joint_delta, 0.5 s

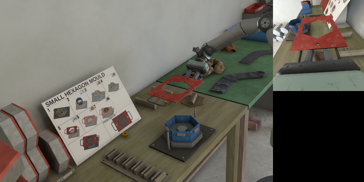R joints 123 35 30 96 48 70 60, 132 -533 915, 88 -1 -47, -1 -100 0, 34. Torso joints 353. Base. Camera 1370 288 1660, -63 -62 -46, -65 75 -11

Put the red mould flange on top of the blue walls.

R500406550665600437441500 B500500500
